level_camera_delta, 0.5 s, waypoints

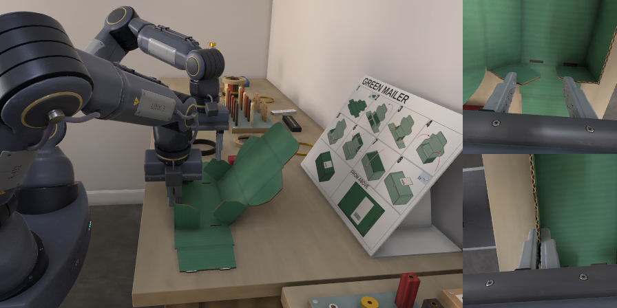R -107 407 710, -4 97 25, 99 0 15, 3. L -52 367 862, 1 100 0, -99 1 -15, 58. Base. Camera 445, 2 39 92, 100 -4 0

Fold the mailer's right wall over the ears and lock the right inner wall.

R500505500500500500497 L491505498500500499468 B500500500
